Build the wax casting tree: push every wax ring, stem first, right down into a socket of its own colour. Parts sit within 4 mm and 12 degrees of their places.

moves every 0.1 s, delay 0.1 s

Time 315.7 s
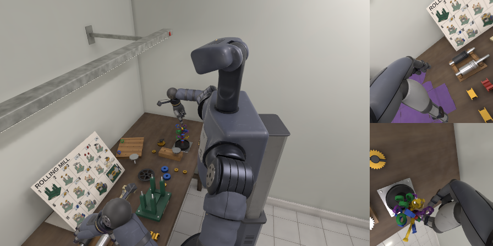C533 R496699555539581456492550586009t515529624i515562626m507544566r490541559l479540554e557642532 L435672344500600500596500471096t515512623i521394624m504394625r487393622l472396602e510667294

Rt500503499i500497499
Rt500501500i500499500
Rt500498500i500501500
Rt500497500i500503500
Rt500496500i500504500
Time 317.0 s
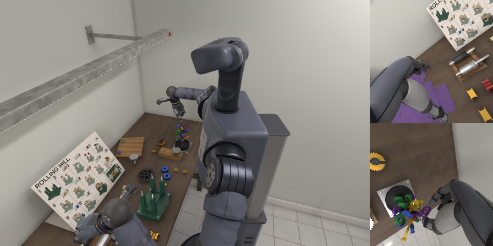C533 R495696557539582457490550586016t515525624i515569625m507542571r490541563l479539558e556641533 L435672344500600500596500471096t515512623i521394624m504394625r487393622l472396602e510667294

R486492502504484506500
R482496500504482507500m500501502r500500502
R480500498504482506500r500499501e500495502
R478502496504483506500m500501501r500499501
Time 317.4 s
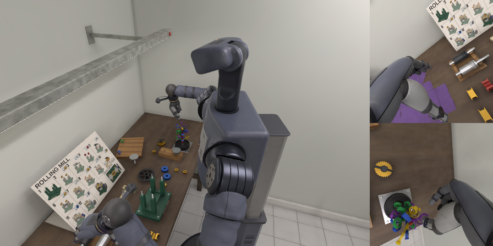C533 R489693558541587471467543584016t515525624i515569625m506543573r490541565l479539559e556640533 L435672344500600500596500471096t515512623i521394624m504394625r487393622l472396602e510667294

R477504495504483507500
R475505495504482507500
R474506494504482507500
R473508493503483507500
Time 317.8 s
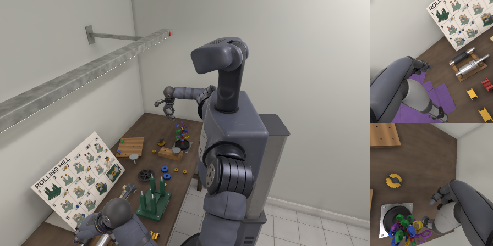C533 R479695557538592487442534574016t515525624i515569625m506543574r490540566l479539560e555639534 L435672344500600500596500471096t515512623i521394624m504394625r487393622l472396602e510667294

R472509493503483507500
R470510493504482507500
R468512492504482507500e486494506
R466514492504483507500
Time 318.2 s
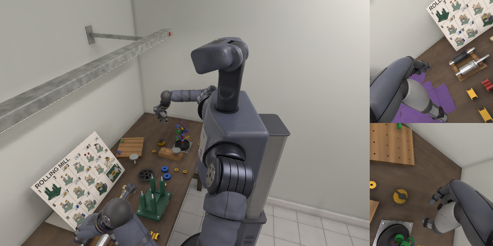C533 R466699555530595502421524557016t515525624i515569625m506543574r490540566l479539560e551639535 L435672344500600500596500471096t515512623i521394624m504394625r487393622l472396602e510667294

R463515492504483507500
R460516491504483507500
R458517490504482507500
R456517491503483507500e472513497
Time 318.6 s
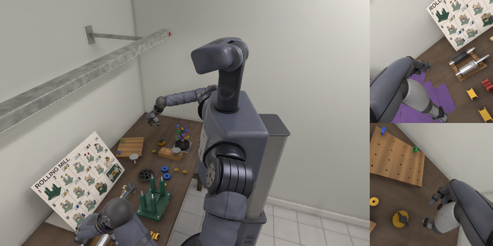C533 R449705552519597515407513535016t515525624i515569625m506543574r490540566l479539560e541636538 L435672344500600500596500471096t515512623i521394624m504394625r487393622l472396602e510667294

R453517491503483507500e472526491
R451517490503483507500
R450516491504483507500
R450515491504483507500
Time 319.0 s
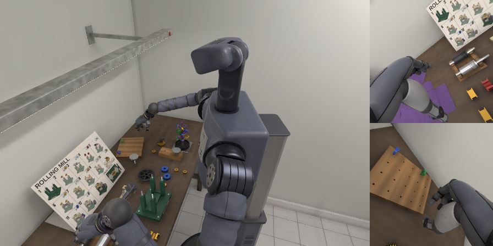C533 R429713548505597523401503510016t515525624i515569625m506543574r490540566l479539560e528645536 L435673344500600500596500471096t515512623i521394624m504394625r487393622l472396602e510667294

R450515491503483507500
R452514493503483507500
R458513494503483506500
R467512496503485506500
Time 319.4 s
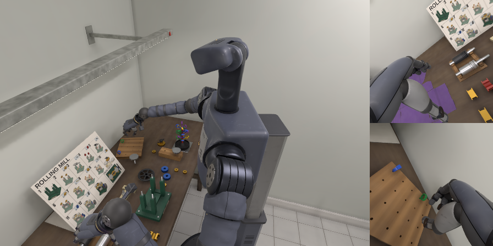C533 R407719546489596528401493484016t515525624i515569625m506543574r490540566l479539560e512654528 L435672344500600500596500471096t515512623i521394624m504394625r487393622l472396602e510667294

R477511498503488506500
R487508499502492504500
R494503500
R499500500
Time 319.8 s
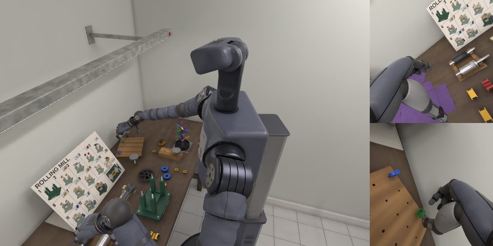C533 R395724545477593528407487467016t515525624i515569625m506543574r490540566l479539560e501657522 L434673344500600500596500471096t515512623i521394624m504394625r487393622l472396602e510667294

hold
hold
R500500500
hold
Re500506494
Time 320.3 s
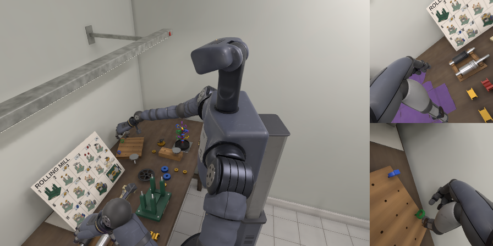C533 R395724545477593528407487466016t515525624i515569625m506543574r490540566l479539560e501657521 L435673344500600500596500471096t515512623i521394624m504394625r487393622l472396602e510667294

Re500512489
Re500514487
Re499514486
Re498514485
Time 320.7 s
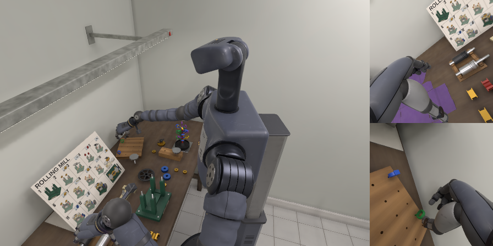C533 R395724545477593528407487466016t515525624i515569625m506543574r490540566l479539560e500661517 L435672344500600500596500471096t515512623i521394624m504394625r487393622l472396602e510667294

Re497513484
Re495513484
Re494512483
R500500500e493510482
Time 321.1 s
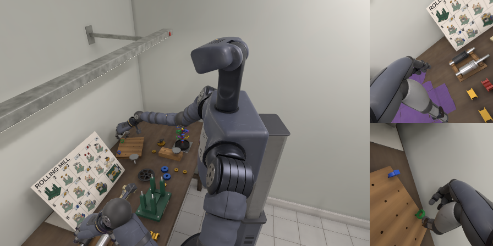C533 R395724545477593528407487466016t515525624i515569625m506543574r490540566l479539560e499667511 L435673344500600500596500471096t515512623i521394624m504394625r487393622l472396602e510667294

Re492509482
Re492507483
R500500500
hold
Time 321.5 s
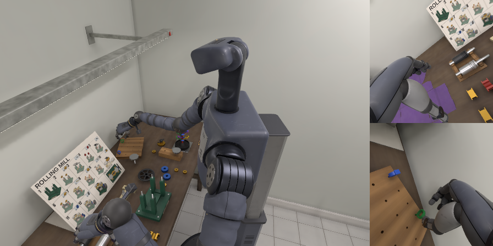C533 R395724545477593528407487466016t515525624i515569625m506543574r490540566l479539560e496671503 L435673344500600500596500471096t515512623i521394624m504394625r487393622l472396602e510667294

hold
hold
hold
R500499501
hold
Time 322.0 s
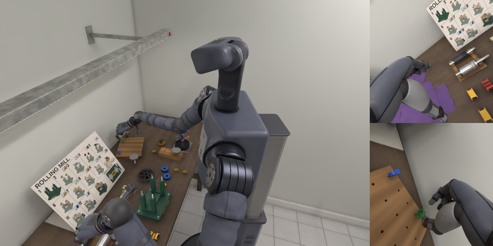C533 R395724545477593528407487466016t515525624i515569625m506543574r490540566l479539560e495671503 L435672344500600500596500471096t515512623i521394624m504394625r487393622l472396602e510667294

hold
R500500500
hold
R500501500
R498508502
R496515504
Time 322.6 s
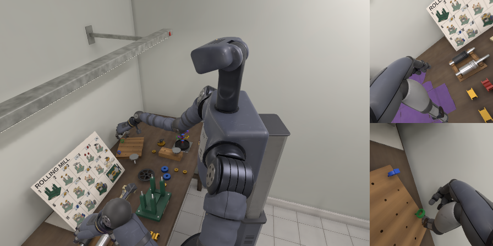C533 R395724545477593528407487466016t515525624i515569625m506543574r490540566l479539560e495671503 L435672344500600500596500471096t515512623i521394624m504394625r487393622l472396602e510667294

R495517505
R495516505
R497512504
R498507502
